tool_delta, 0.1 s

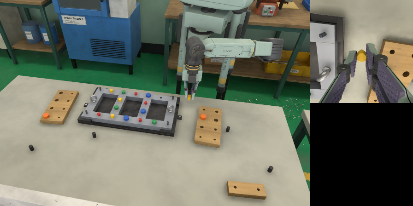R 168 709 882, 1 100 -1, 100 -1 -8, 16. Base. Camera 806, 0 66 76, 100 -1 0

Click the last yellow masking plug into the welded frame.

R514448494501500500484 B500500500
